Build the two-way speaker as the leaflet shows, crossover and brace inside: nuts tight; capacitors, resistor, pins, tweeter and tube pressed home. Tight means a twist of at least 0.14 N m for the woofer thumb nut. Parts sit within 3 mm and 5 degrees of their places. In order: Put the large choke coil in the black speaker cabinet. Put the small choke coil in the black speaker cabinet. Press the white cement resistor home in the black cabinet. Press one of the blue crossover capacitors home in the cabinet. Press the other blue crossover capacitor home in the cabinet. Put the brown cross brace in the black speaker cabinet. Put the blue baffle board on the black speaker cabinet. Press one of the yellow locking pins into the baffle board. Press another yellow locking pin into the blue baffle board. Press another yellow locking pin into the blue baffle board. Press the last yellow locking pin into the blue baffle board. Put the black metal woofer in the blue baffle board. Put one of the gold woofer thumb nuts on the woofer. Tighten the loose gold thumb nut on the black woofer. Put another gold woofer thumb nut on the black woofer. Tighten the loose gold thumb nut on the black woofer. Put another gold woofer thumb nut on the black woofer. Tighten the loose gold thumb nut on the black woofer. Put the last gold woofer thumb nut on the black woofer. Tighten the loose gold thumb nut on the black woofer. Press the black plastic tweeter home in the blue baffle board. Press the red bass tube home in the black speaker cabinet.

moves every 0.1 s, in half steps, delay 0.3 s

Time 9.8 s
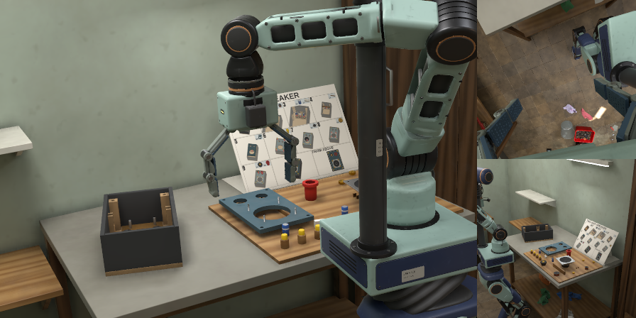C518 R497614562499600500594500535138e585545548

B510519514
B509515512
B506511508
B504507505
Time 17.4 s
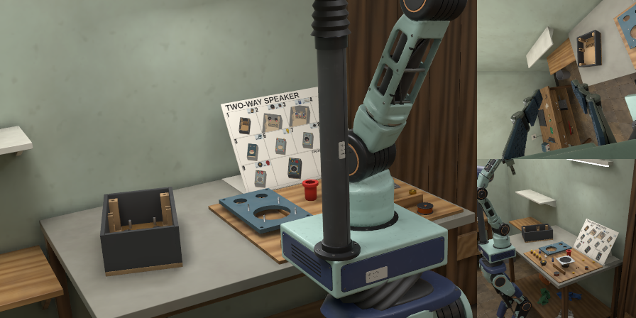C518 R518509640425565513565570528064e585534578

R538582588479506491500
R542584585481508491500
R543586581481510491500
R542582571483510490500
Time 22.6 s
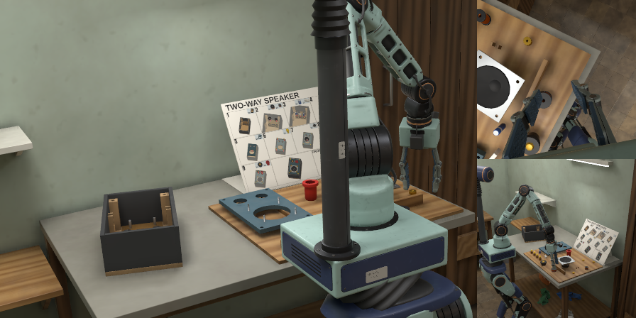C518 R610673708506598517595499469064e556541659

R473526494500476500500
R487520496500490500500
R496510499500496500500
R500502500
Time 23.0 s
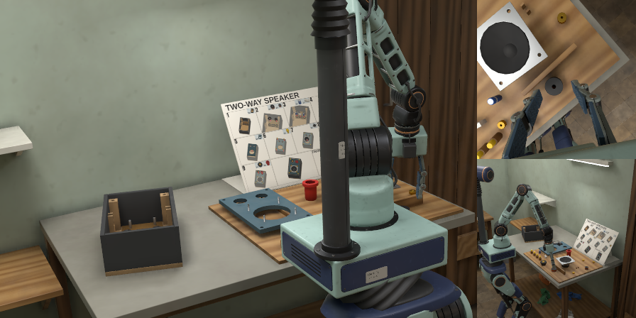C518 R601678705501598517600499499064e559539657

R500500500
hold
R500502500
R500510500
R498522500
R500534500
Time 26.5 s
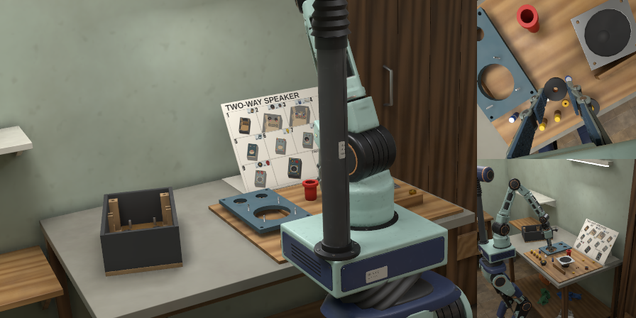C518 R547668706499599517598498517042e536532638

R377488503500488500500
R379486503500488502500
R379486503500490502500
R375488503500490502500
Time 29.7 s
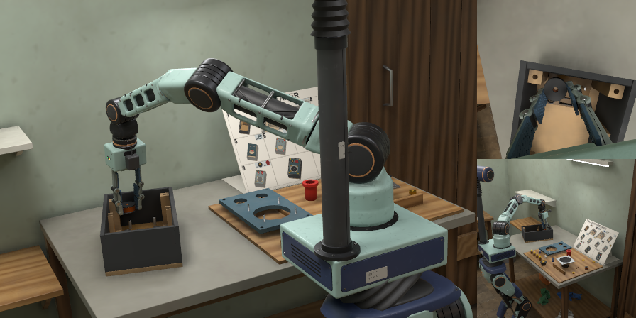C518 R413677710491598516584499554042e479581639

R500524500
R500522498
R500518500
R500510500
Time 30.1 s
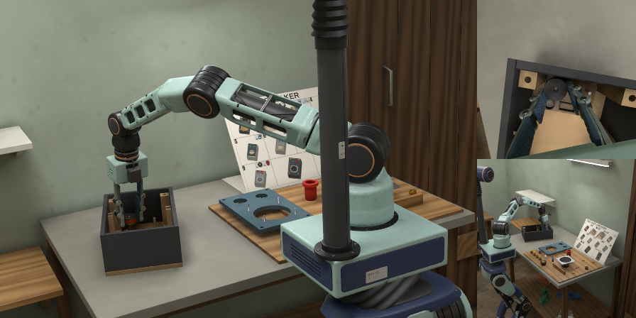C518 R413685710491598516584499554042e478585640

hold
hold
R500498500500500500510
R500500500500500500508
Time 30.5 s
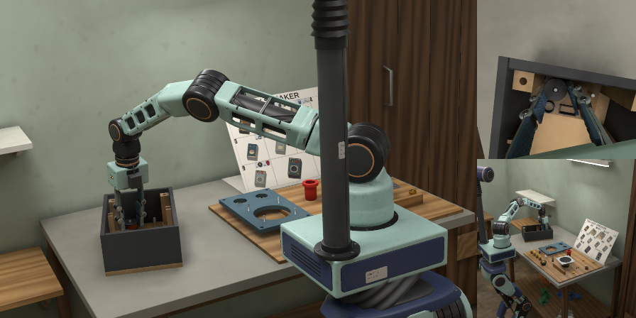C518 R413688710491598516584499554042e478587641

hold
hold
hold
hold
R500486500
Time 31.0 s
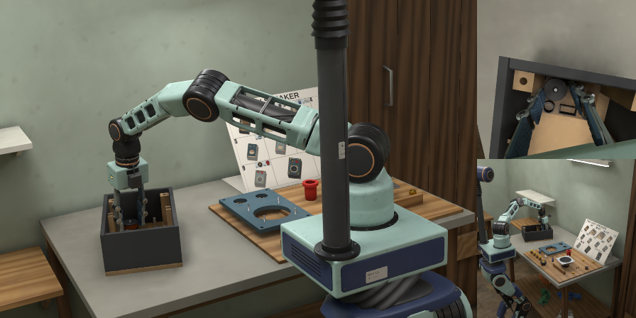C518 R413688710491598516584499554050e478587641

R500468500
R500438498
R500416498
R502406500e509464491
R508410503
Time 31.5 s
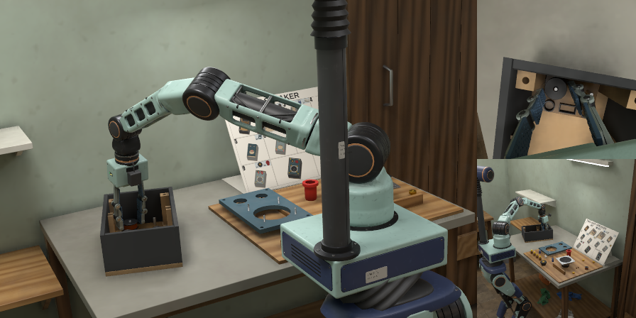C518 R413685710491598516584499554050e478585640

R530428510498502498500
R557446520498508498500
R587468530498512500500
R606484536500514500500
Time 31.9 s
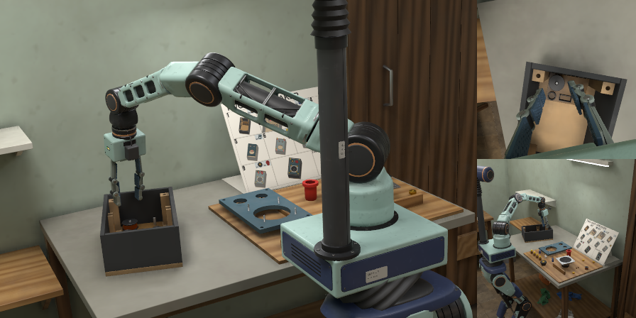C518 R414666710491598516584499555050e481577638

R612498537498514498500
R614506539498514498500
R612510539498514498500e530470510
R612510537498514498500
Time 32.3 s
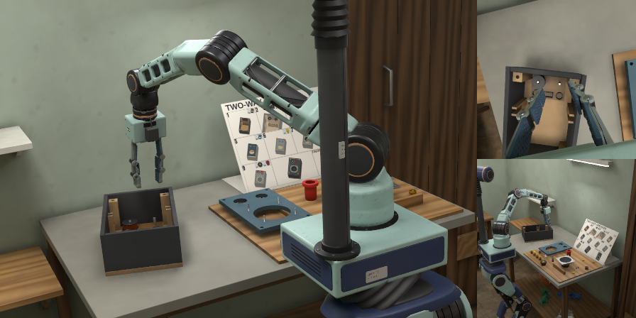C518 R431658716492598516588499548050e488564638

R612512537500514498500
R614512539500516498500
R612510537498516498500
R614512539498514498500
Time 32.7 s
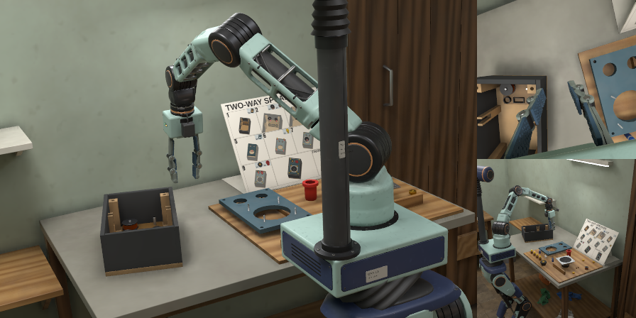C518 R456660724494599515592500539050e496557640

R614512539498514498500e528496528
R614512537498514498500
R612510537498514498500
R612510539500514498500
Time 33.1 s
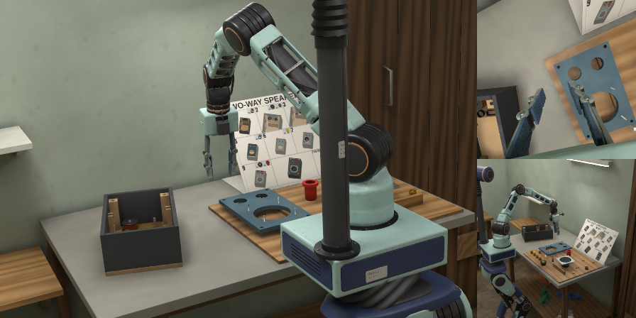C518 R481662732496599515596500528050e504552646

R616512538500516498500
R612512537500514500500
R612510539498514500500
R612510539498514498500e532518544
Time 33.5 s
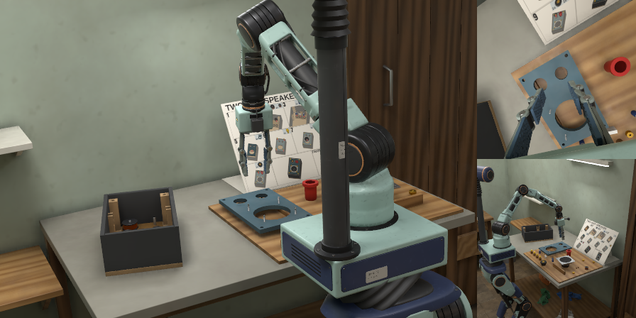C518 R509665741499599513599499517050e513552656

R612510539500516498500e532522544
R612510539500516500500e541522545
R614510539500514500500
R614510539500514498500
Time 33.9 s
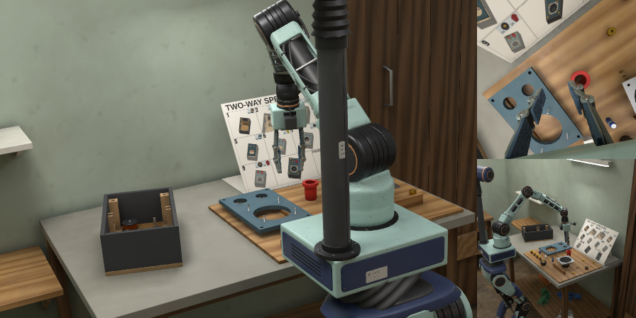C518 R530667748500599512600499507050e520554663

R614512539498514498500
R612512539500514500500
R612512537500514500500
R612512537500514500500e561548546
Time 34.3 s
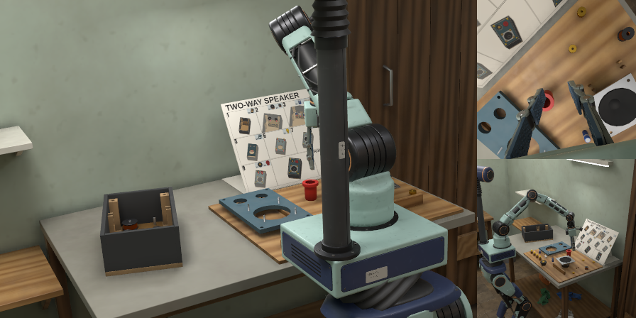C518 R555669756501599511600499496050e530560674

R612516539500514500500
R606520536500514500500
R593524530500512500500
R570528525500508500500
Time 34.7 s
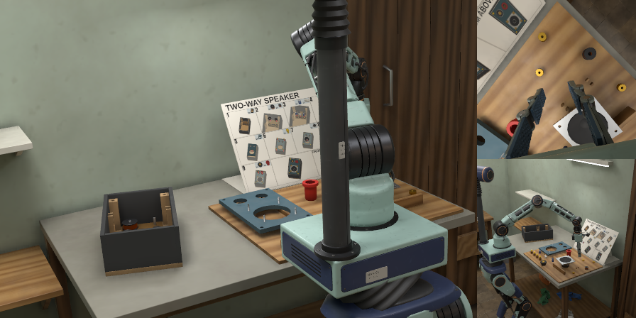C518 R583673766502600509599499484050e547572686

R545528516502506498500
R519522507
R506510503
R502504502
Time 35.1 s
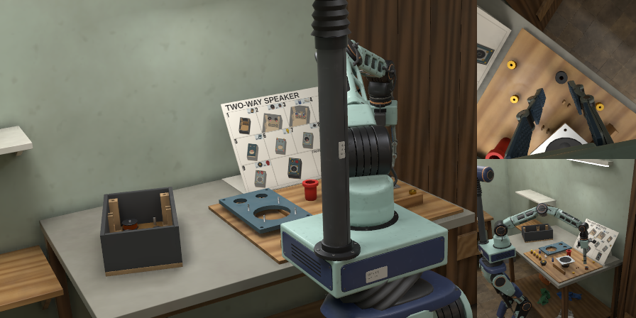C518 R601678771502600507597500476050e559583692

hold
hold
R498510500
R500522500
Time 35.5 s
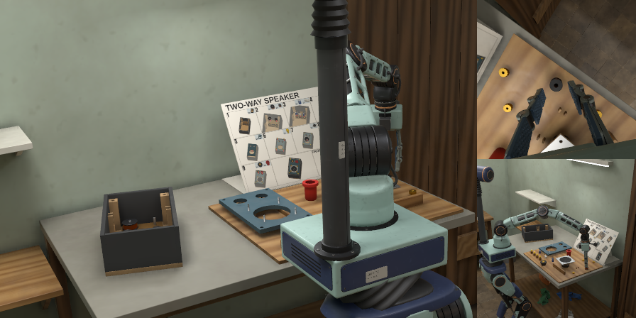C518 R603680772503600508597499475050e560584692

R500534500
R500538500
R500532500
R500524500
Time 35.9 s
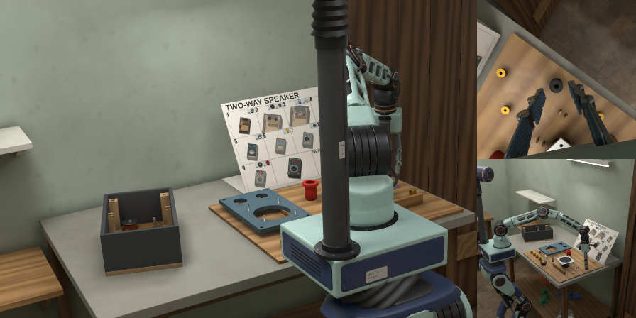C518 R602684772503600509597499475050e560585692

R500510500
hold
hold
R500500500500500500466
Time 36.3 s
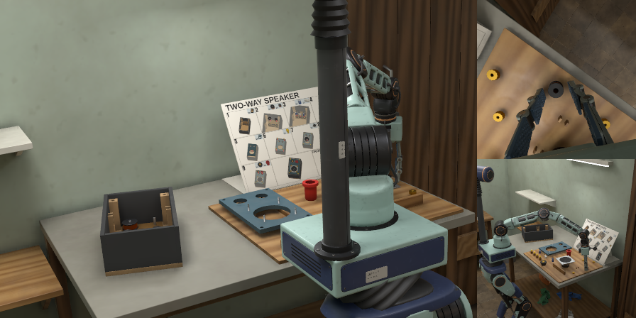C518 R602690772503600509597499475050e560589694

hold
hold
hold
hold
hold
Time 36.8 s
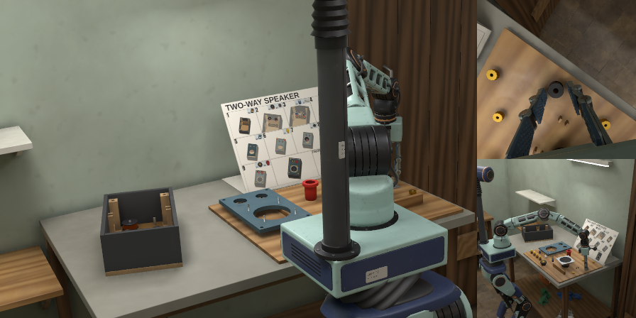C518 R602690772503600509597499475039e560589693

hold
hold
R498488498
R492472497
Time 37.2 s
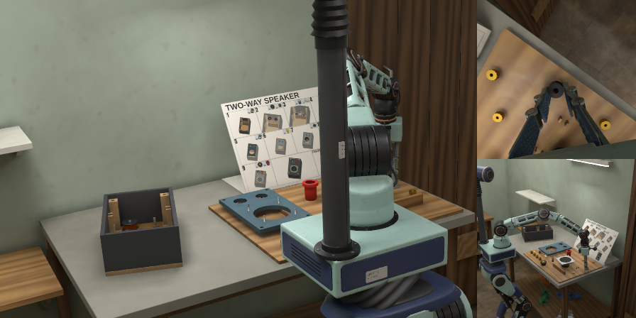C518 R602690772503600509597499475028e560589693

R470454490e468464488
R443448480
R415450471
R400462465498498500500
R392472462
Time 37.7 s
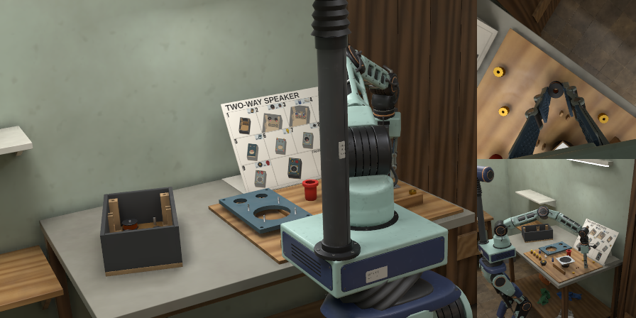C518 R600685771503600509597499475028e557584692

R390478463e426456460
R388482461e426464458
R390486463
R390486463
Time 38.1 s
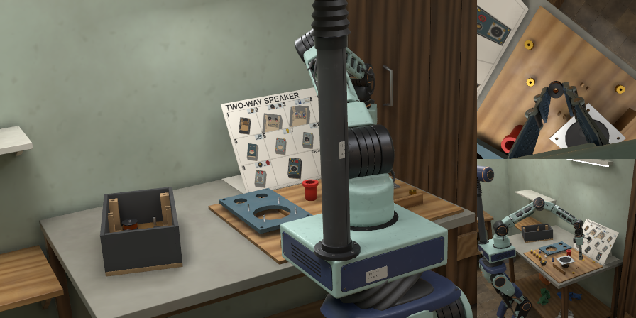C518 R579676764503600509597499476028e542571684

R390484461
R388486461
R388486461e445482451
R388486461498498500500e445486451
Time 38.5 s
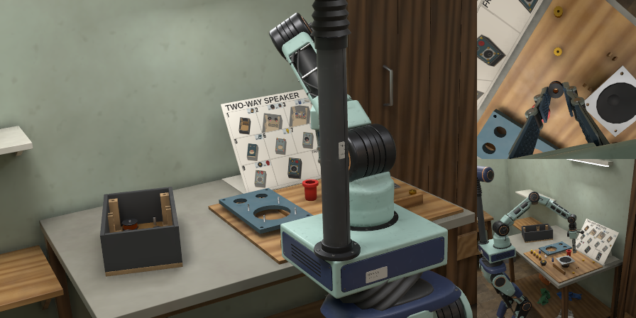C518 R555672756503600509597499476028e527563675

R390484461e451488452
R390484461e455490454
R390486461e457494453
R388486461e459496455
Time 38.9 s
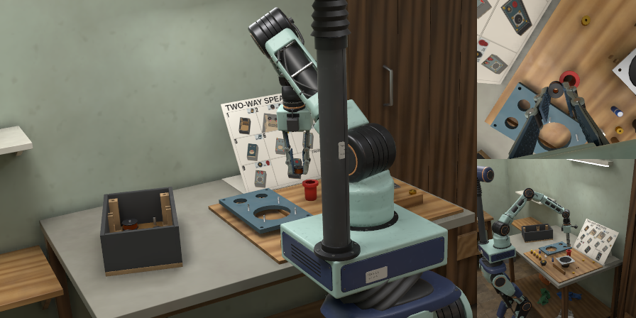C518 R528669747503600509597499477028e512558661

R390486463500498502500e462500457
R388484463
R390484463
R390484461
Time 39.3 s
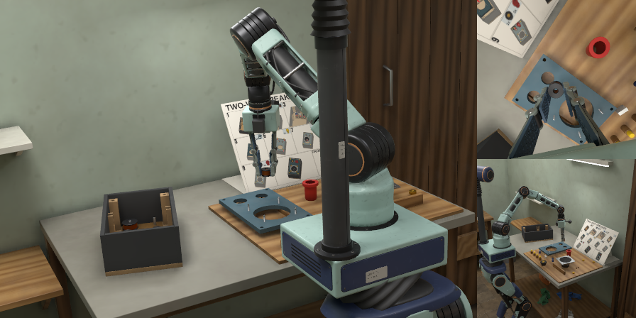C518 R503665738503600509597499477028e503557651

R388486461
R392486462500498500500
R390486461
R390486463e464528477
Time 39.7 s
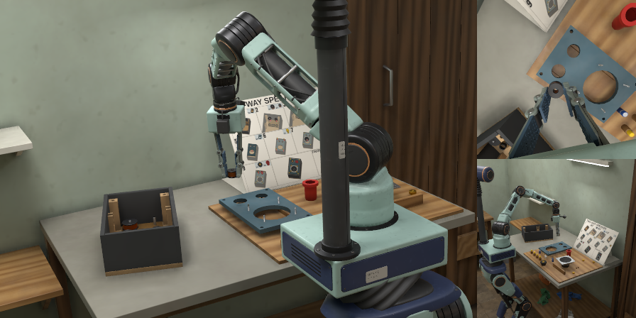C518 R482662731503600509598499478028e498558645

R388486463e463536481
R390490463
R394494462500498500500
R409504468
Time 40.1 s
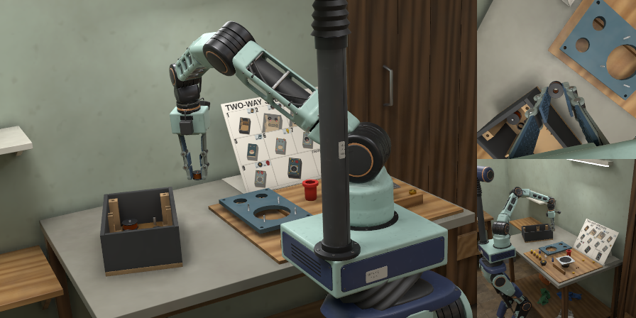C518 R458659723503600509598499479028e490563640

R428512476
R454518486
R477518493
hold
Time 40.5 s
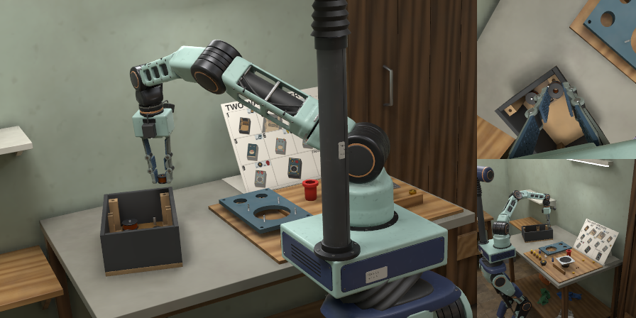C518 R435658715504599509598498479028e483572638

R500502500
hold
hold
R500512500
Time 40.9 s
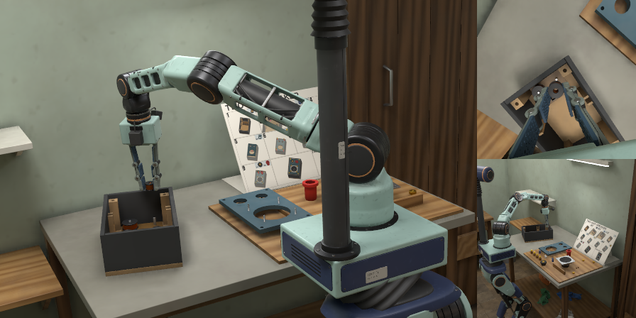C518 R429662713503600509598499479028e481577639

R500528500502500500500
R500552500
R498566500
R500572500
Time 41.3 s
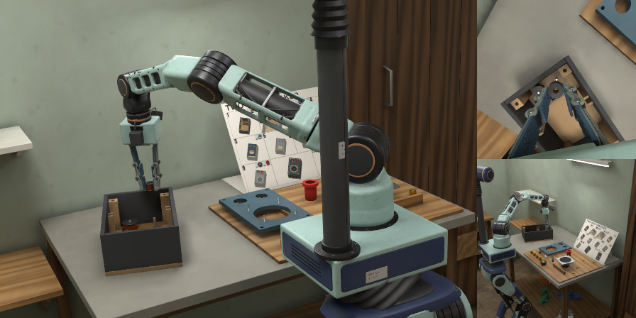C518 R429663713503600509598499479028e481577639

R500564500
R500548500e491522495
R500534500
R500528500
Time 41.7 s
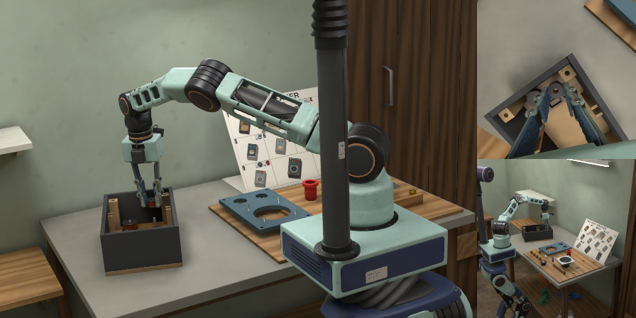C518 R429676713503599510598499479028e479582639

R500526500
R500524500
R500518500
R500510500
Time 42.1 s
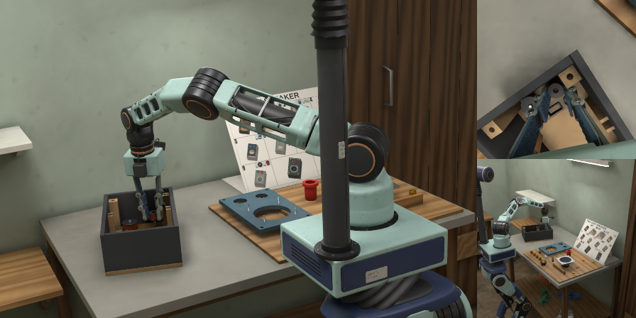C518 R429684713503599510598499479028e477586640

hold
hold
R500500500500500500510
R500500500500500500508
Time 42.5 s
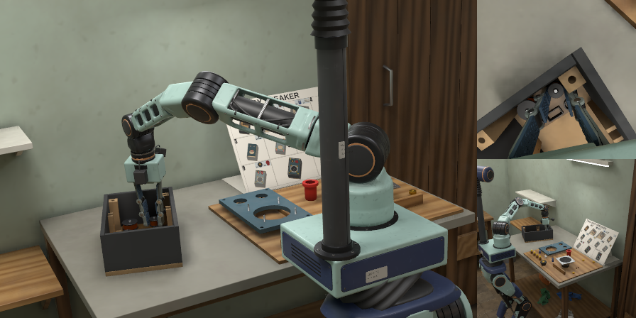C518 R429688713503599510598499479028e477588640

hold
hold
R500500500
hold
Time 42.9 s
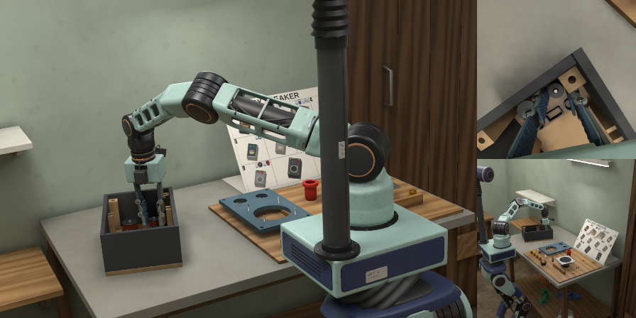C518 R429688713503599510598499479036e477588640

hold
R500486500
R500466500
R500432500
R500408500
R504402497
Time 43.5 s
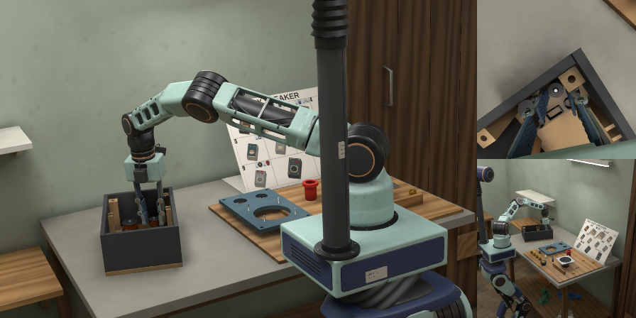C518 R429686713503599510598499479036e477587640

R512414498500498500500
R542436494498496500500e519446477
R575456490498492500503
R603480486498490500500
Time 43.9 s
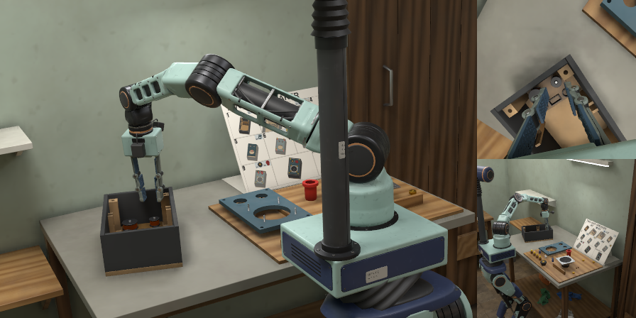C518 R429667713502599510598500480036e480578638

R617498484496488499505
R625512483496488499500
R623516483496488499506
R625518483496488499500
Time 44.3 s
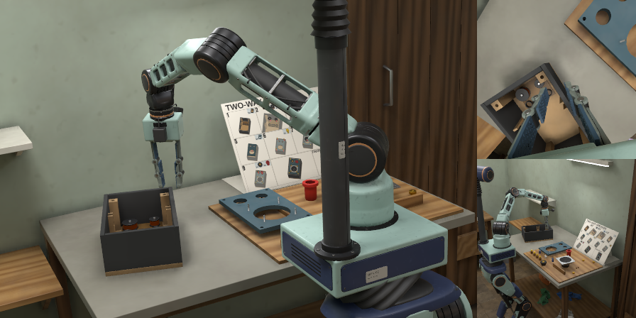C518 R447660711501600509599500486036e487564632

R623520483496488499505e546458500
R623520483496488499500
R625520483497488496500
R623520485498488498500
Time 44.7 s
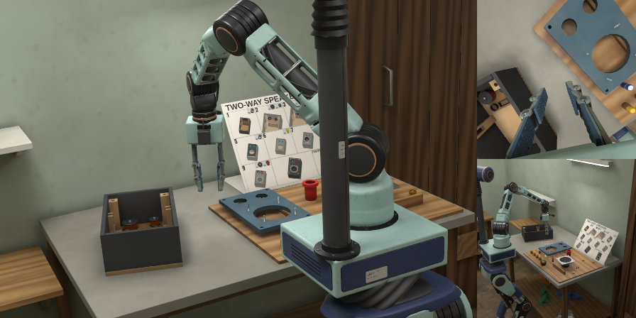C518 R474663707500600507600501495043e498550630

R621520483496488499503
R623520483496488499500
R621520483496488499500
R623524483495488497500
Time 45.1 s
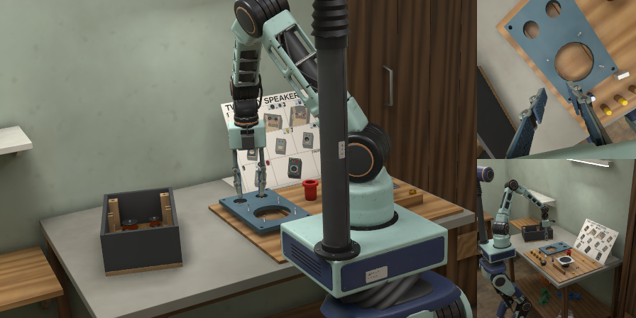C518 R501667703499600505600500505046e510542632

R619528484497488496503
R601532486498490498500e529502532
R579534489498492498500
R550532495
